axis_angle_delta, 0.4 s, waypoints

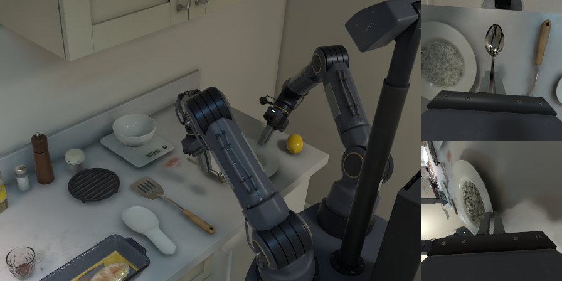R 487 -304 27, -3 75 -66, 4 -66 -75, 9. L 476 3 88, -23 -10 -97, -2 100 -10, 7. Camera -364 960 1054, 54 -63 -56, -74 -68 4

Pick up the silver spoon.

right position: 0.0 0.0 -0.1; rotation: -0.94 0.22 -0.26 0.7; gripper: 0.6
left position: 1.9 -5.6 -0.5; rotation: -0.90 -0.26 0.34 17.6; gripper: 0.0
